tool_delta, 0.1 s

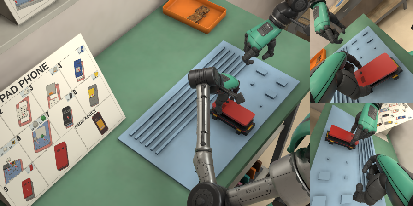R 309 1090 1047, 0 100 0, -91 0 -42, 17, tips 17 24 106, 17 70 108, 6 43 74, -10 40 66, -22 39 60. L 203 1119 902, 3 100 -1, -64 1 -76, 31, tips 15 -15 124, 15 -77 125, 7 -45 63, -10 -42 56, -22 -42 51. Base. Camera 1180, -1 78 63, 100 1 0

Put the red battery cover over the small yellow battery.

R500500500500500500501t500500500i500500500m500500500r500500500l500500500 L500500502500500500485t501483498i502518497m500500500r500500500l501500500 B500500500
